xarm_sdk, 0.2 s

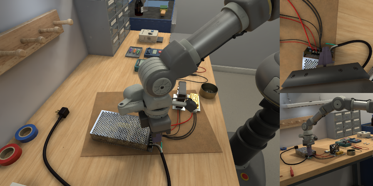R 661 -141 937, -1 10 -99, 37 93 9, 0. Camera 835 38 1360, -39 -61 -69, -84 55 -1
arm.set_servo_cartesian([661.1, -140.7, 936.5, 174.7, -2.6, 158.7])
arm.set_gripper_position(0)

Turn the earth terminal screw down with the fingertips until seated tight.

arm.set_servo_cartesian([668.8, -137.6, 934.1, 174.5, -3.2, 127.7])
